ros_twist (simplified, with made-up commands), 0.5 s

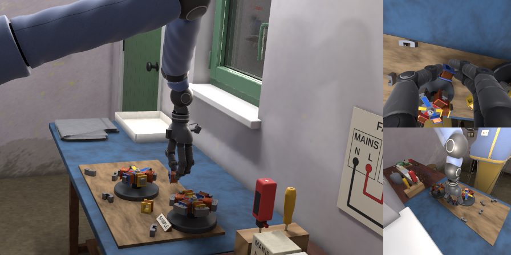R 751 75 86, 1 -1 -100, 14 -99 2, 17, tips 0 -20 175, 15 12 174, -15 26 179. Base. Camera 142 -1367 690, 40 88 -27, 92 -39 8

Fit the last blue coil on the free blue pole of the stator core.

twist: {linear: {x: -0.075, y: 0.118, z: 0.027}, angular: {x: -0.04, y: 0.03, z: 1.20}}
gripper: {position: 0.004}
thumb: {thumb_x: 0.000, thumb_y: -0.005, thumb_z: 0.002}
index: {index_x: 0.000, index_y: 0.002, index_z: 0.001}
middle: {middle_x: 0.000, middle_y: -0.001, middle_z: 0.000}
cmd_vel: {linear: {x: 0.000, y: 0.000}, angular: {z: 0.000}}
